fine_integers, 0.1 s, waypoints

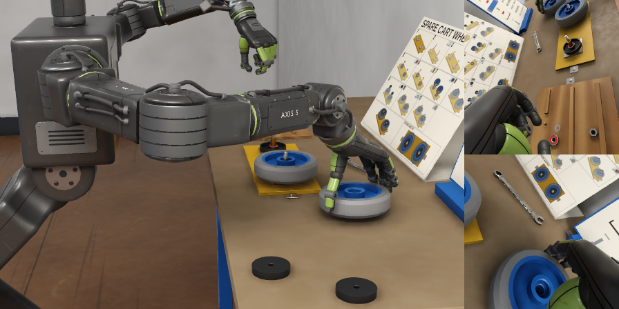R 523 -235 24, 4 2 -100, 79 61 5, 96, tips 15 -21 118, 22 113 121, 4 112 123, -13 107 121, -28 103 103. L 418 378 118, 0 0 -100, -51 86 0, 11, tips 17 -29 106, 17 -65 108, 7 -44 74, -10 -40 66, -21 -39 60. Base. Camera 200 -1458 508, 8 95 -31, 100 -9 -2
52318,-23513,2418,13779,27950,600,9600,1499,-2102,11847,2193,11266,12066,391,11176,12350,-1263,10723,12053,-2849,10314,10292,41827,37794,11836,8243,-30303,-5,1052,1730,-2889,10631,1747,-6500,10771,659,-4382,7438,-979,-4013,6590,-2147,-3867,5990,0,0,0

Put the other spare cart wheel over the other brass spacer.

52370,-23532,2549,13794,27928,660,9600,1120,-837,12154,1990,9174,12662,399,9956,12505,-1163,9727,12353,-2847,10334,10333,41832,37828,11821,8244,-30303,-8,1051,1706,-2825,10606,1733,-6558,10766,657,-4391,7457,-984,-4044,6519,-2180,-3970,5863,-53,38,0
